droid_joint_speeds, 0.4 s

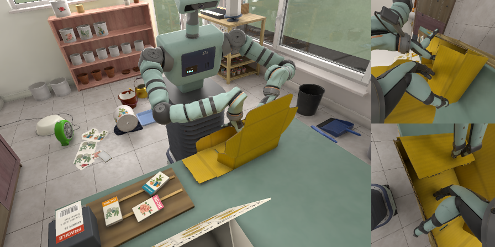R joints 73 28 -53 91 109 -127 88, 468 -32 821, -52 -26 -82, 73 36 -58, 81, tips 14 -9 104, 18 88 104, 4 87 105. L joints 55 50 -35 113 85 -76 -14, 535 102 877, 47 3 -88, -6 100 0, 63, tips 13 -2 105, 18 -79 105, 4 -76 105. Torso joints 174. Base. Camera 1093 -465 1467, -75 28 -60, 41 91 -9

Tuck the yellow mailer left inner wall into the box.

[-0.01, 0.00, 0.02, 0.00, -0.01, 0.00, -0.08, 0.00, -0.003, -0.002, -0.002, 0.001, 0.002, -0.002, 0.000, 0.010, -0.001, -0.01, 0.00, 0.01, -0.02, 0.00, 0.02, -0.01, 0.23, 0.000, 0.000, 0.000, -0.001, 0.006, 0.000, 0.000, 0.000, 0.000, 0.000, 0.000, 0.000, 0.000]
